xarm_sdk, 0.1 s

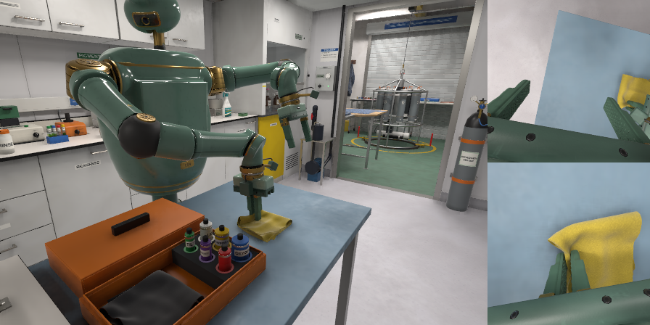R 445 -8 15, 9 0 -100, 100 4 9, 8. L 465 220 200, 34 0 -94, -1 -100 0, 110. Base. Camera 853 -594 391, -58 76 -29, 79 61 0
right.set_servo_cartesian([445.2, -8.3, 14.5, 174.9, 0.2, 92.3])
right.set_gripper_position(65)
left.set_servo_cartesian([464.9, 219.6, 199.9, -179.8, -19.9, -0.8])
left.set_gripper_position(850)
base.move(0.0, 0.0, 0.0)

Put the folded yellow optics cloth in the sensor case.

right.set_servo_cartesian([448.7, -9.4, 11.1, 174.8, 0.6, 92.2])
right.set_gripper_position(61)
left.set_servo_cartesian([465.7, 219.6, 199.5, -179.8, -19.8, -0.8])
base.move(0.0, 0.1, 0.0)
